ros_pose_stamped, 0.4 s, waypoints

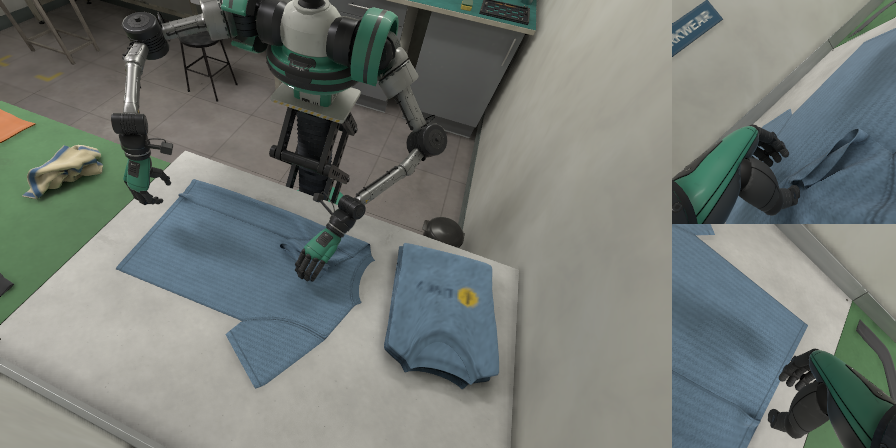R 539 -247 118, -39 0 -92, 92 -1 -39, 42, tips 15 18 124, 21 75 125, 4 75 126, -13 76 121, -28 78 109. L 552 235 32, 33 -11 -94, -89 28 -34, 42, tips 15 -18 124, 21 -75 125, 4 -75 125, -13 -76 122, -27 -78 109. Base. Camera 943 418 856, -56 -16 -81, -37 92 7
right_pose: {position: {x: 0.5388, y: -0.2474, z: 0.1182}, orientation: {x: -0.695, y: -0.691, z: 0.142, w: 0.138}}
right_gripper: {position: 0.0419}
right_thumb: {thumb_x: 0.0147, thumb_y: 0.0183, thumb_z: 0.1245}
right_index: {index_x: 0.0209, index_y: 0.0751, index_z: 0.1253}
right_middle: {middle_x: 0.0039, middle_y: 0.0752, middle_z: 0.1256}
right_ring: {ring_x: -0.0129, ring_y: 0.0759, ring_z: 0.1215}
right_little: {little_x: -0.0276, little_y: 0.0777, little_z: 0.1091}
left_pose: {position: {x: 0.5521, y: 0.2351, z: 0.0317}, orientation: {x: -0.581, y: 0.795, z: -0.141, w: 0.103}}
left_gripper: {position: 0.0424}
left_thumb: {thumb_x: 0.0149, thumb_y: -0.0180, thumb_z: 0.1241}
left_index: {index_x: 0.0208, index_y: -0.0754, index_z: 0.1254}
left_middle: {middle_x: 0.0039, middle_y: -0.0753, middle_z: 0.1251}
left_ring: {ring_x: -0.0126, ring_y: -0.0757, ring_z: 0.1217}
left_little: {little_x: -0.0275, little_y: -0.0775, little_z: 0.1088}
base: {forward: 0.0000, left: 0.0000, turn_left: 0.000}

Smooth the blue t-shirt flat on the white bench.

right_pose: {position: {x: 0.5388, y: -0.2474, z: 0.1182}, orientation: {x: -0.695, y: -0.691, z: 0.141, w: 0.138}}
right_gripper: {position: 0.0421}
right_thumb: {thumb_x: 0.0149, thumb_y: 0.0180, thumb_z: 0.1245}
right_index: {index_x: 0.0209, index_y: 0.0752, index_z: 0.1253}
right_middle: {middle_x: 0.0039, middle_y: 0.0758, middle_z: 0.1255}
right_little: {little_x: -0.0275, little_y: 0.0779, little_z: 0.1091}
left_pose: {position: {x: 0.5724, y: 0.2282, z: 0.0319}, orientation: {x: -0.581, y: 0.794, z: -0.142, w: 0.104}}
left_gripper: {position: 0.0421}
left_thumb: {thumb_x: 0.0149, thumb_y: -0.0190, thumb_z: 0.1251}
left_index: {index_x: 0.0208, index_y: -0.0749, index_z: 0.1253}
left_middle: {middle_x: 0.0039, middle_y: -0.0758, middle_z: 0.1251}
left_ring: {ring_x: -0.0126, ring_y: -0.0754, ring_z: 0.1217}
left_little: {little_x: -0.0274, little_y: -0.0777, little_z: 0.1088}
base: {forward: 0.0002, left: 0.0000, turn_left: 0.000}
